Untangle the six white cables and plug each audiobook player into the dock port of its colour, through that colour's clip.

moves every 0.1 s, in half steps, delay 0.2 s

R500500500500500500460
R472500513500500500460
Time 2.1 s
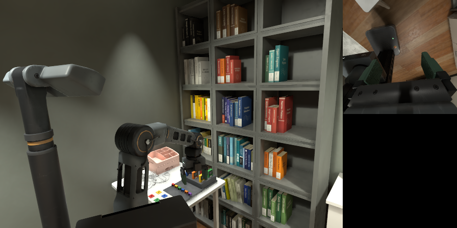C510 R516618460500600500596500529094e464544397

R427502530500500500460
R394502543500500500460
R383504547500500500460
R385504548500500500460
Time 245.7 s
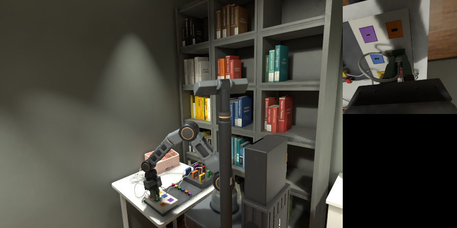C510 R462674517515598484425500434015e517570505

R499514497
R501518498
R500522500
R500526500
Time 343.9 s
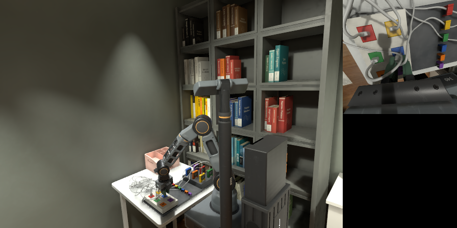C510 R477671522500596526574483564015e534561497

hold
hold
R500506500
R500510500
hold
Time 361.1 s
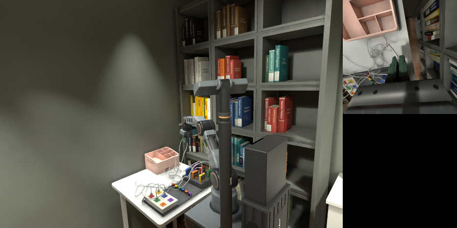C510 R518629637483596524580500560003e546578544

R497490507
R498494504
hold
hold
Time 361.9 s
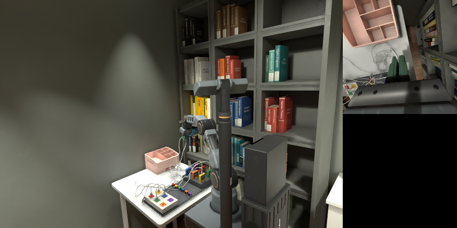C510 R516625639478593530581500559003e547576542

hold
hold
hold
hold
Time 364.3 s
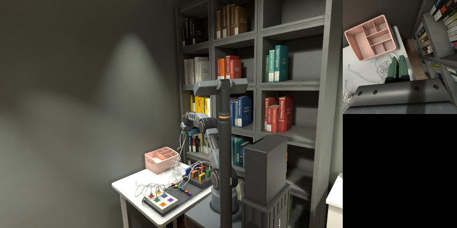C510 R518615645474584548588499548003e549573539

R502484510506504505500
R503480512509504504500
R503478512511504505500
R503478512511504505500
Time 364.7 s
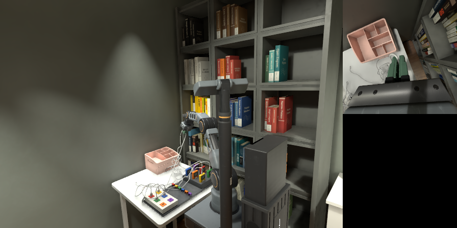C510 R518613647473582551588500547003e549573539

R501480512509504504500
R500484509507502503500
R501488507507502503500
R502490505
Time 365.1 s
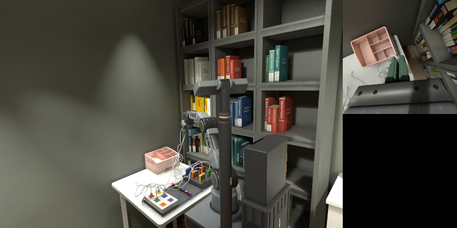C510 R519608649472577557590500544003e550572538

R501494503
R501498503
hold
hold
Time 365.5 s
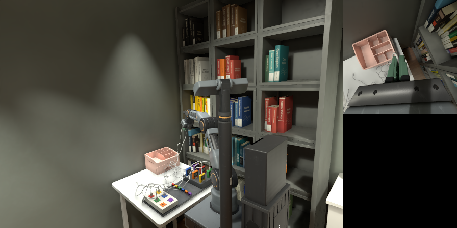C510 R519607650471575559590500544003e550572537

hold
hold
hold
hold
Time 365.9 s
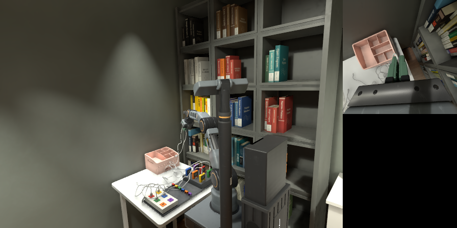C510 R519607650471576559590500544003e550572538

hold
hold
hold
hold
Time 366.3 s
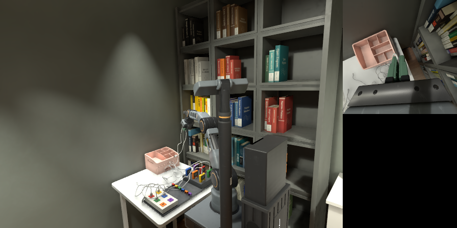C510 R519607650471576559590500544003e550572538

hold
hold
R501474494501502498500
R500448487502502496500
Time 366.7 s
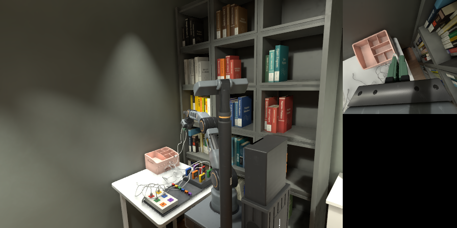C510 R519607650471576559590500544003e550572538

R499432482
R499436482502502496500
R501438483502502496500
R499438482504502495500
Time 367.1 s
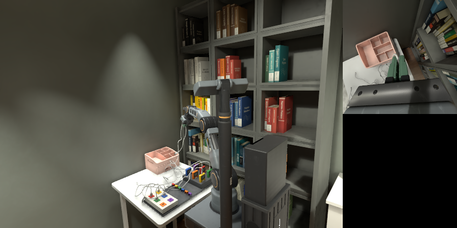C510 R519597648473576560590498543003e550571536

R499436482
R498436481505500498500
R500436480508502497500
R500438480510502498500
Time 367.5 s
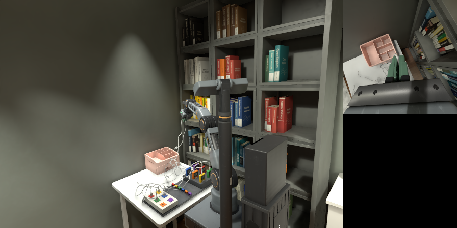C510 R519583644476575562591495542003e549569533

R499438479512502499500
R499438479512502499500
R497436479513502500500
R497436479517502501500
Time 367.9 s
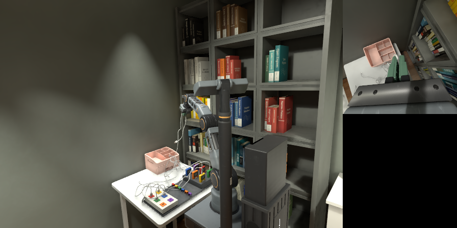C510 R519571639478570568591490540003e549567530

R498444481517502501500
R499452484515500500500
R499468488511500501500
R499480493
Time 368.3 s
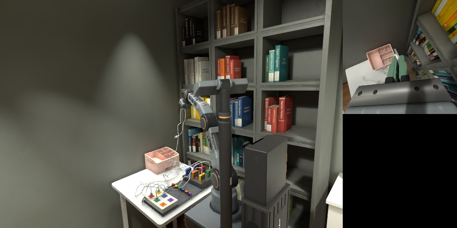C510 R519558635479562575592486537003e550565525

hold
hold
hold
hold
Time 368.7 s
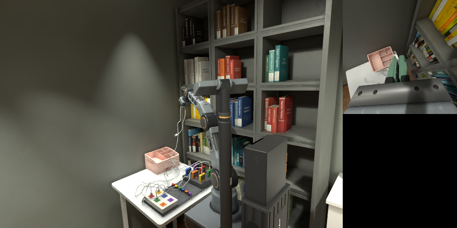C510 R518554634478560577592485537003e550564523

hold
hold
hold
hold
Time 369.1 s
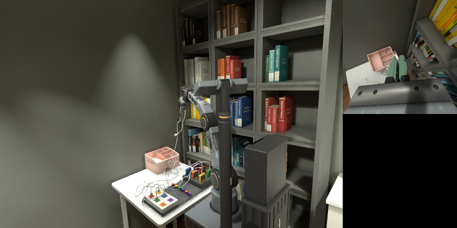C510 R518555634478560577592485537003e550564523

hold
hold
hold
hold
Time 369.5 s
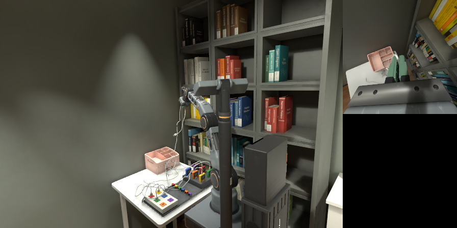C510 R518555634478560577592485537003e550564523

hold
hold
hold
hold
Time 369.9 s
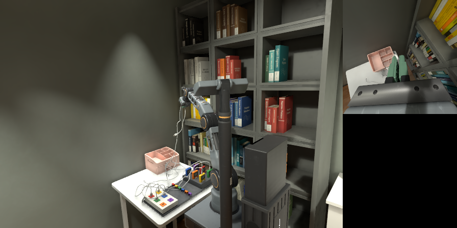C510 R518555634478560577592485537003e550564523

R501482498515480467500
R501464498531458433500
R500454496539448417500
R499454497539448417500
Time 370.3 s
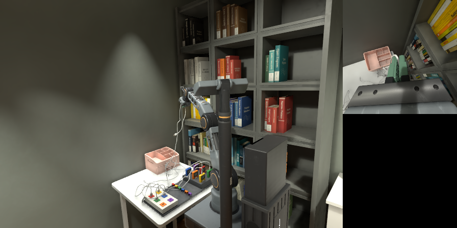C510 R518552634480557579584469544003e550564522

R498456499541448417500
R497454497541450417500
R497450497541456426500
R495442496540464442500
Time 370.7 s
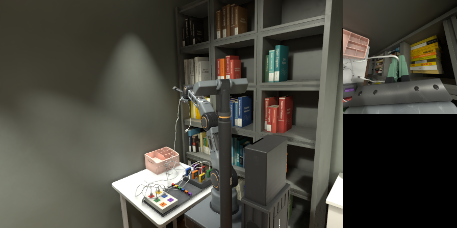C510 R518543633479545587531419549003e550562520

R498434495538480469500
R497426492538492494500
R497424492538498509500
R495420491537498511500
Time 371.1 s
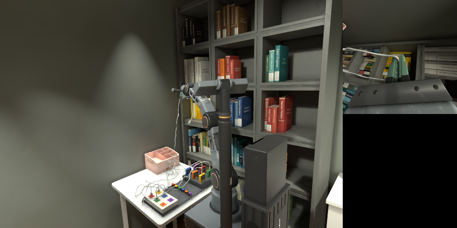C510 R517531632473527592492404526003e551561517

R498420490533498511500
R496420489529500509500
R496422489529500509500
R496422489529498509500
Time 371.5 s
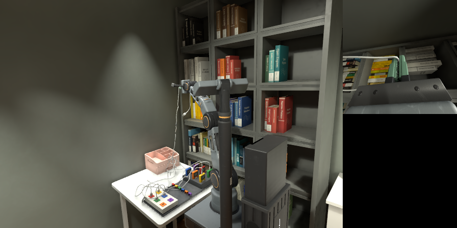C510 R517514630471502596500400502003e552560515

R497420488533498511500
R497422488537498511500
R497430488539498511500
R499440488535498510500
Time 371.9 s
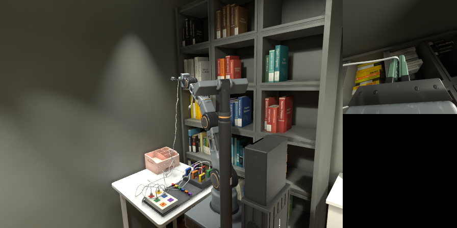C510 R516498628471479593507402480003e551562518

R499460493522500506500
R497478497
R499490497502500501500
hold
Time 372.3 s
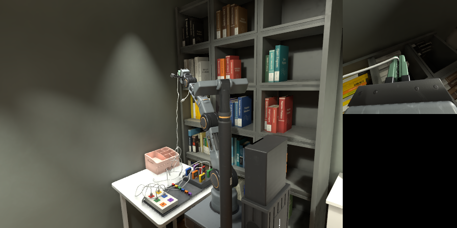C510 R516487626472459587512409461003e549563521

hold
hold
hold
hold
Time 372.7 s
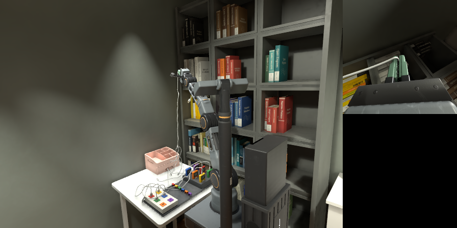C510 R516486626472459587512409461003e549564522

hold
hold
hold
hold
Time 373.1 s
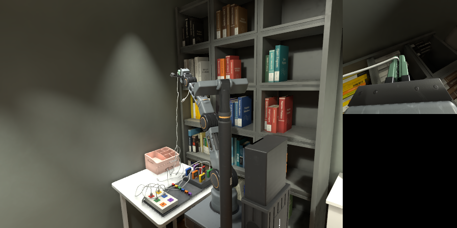C510 R516486626472459587512409461003e549564522

hold
hold
hold
hold
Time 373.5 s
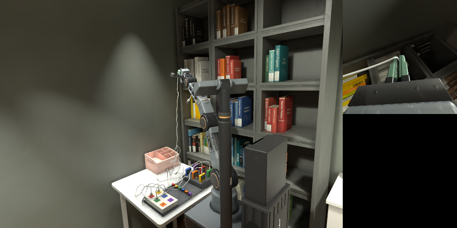C510 R516486626472459587512409461003e549564522

hold
hold
hold
hold
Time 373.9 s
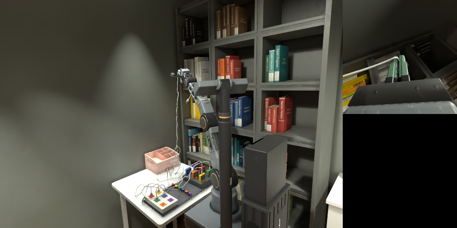C510 R516486626472459587512409461003e549564522

hold
hold
hold
hold
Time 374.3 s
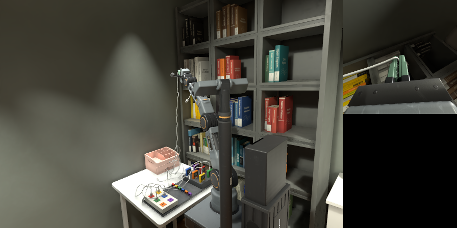C510 R516486626472459587512409461003e549564522

hold
hold
hold
hold
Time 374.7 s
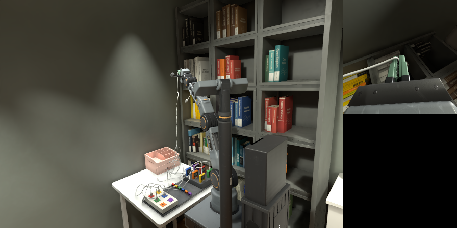C510 R516486626472459587512409461003e549564522

hold
R500496500e499496502
R500486500e499486502
R500472500e499474502
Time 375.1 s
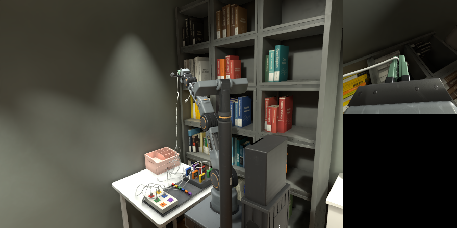C510 R516486626472459587512409461003e549563522

R500462500e498464504
R500452500e496464514
R500448500e494466517
R499454502e497464512
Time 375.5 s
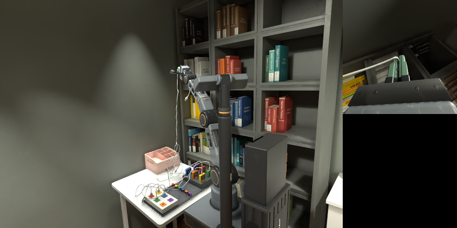C510 R516480626472459587512409461003e549559523

R499458502e498460504
R500458500e499458502
R500456500e499458502
R500458500e501456498
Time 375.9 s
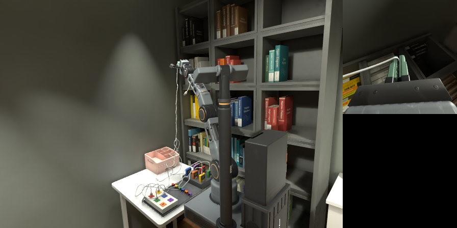C510 R516470626472459587512409461003e548552525

R500458500e501456498
R500458500e500458500
R502460501e501456498
R502460501e501458498
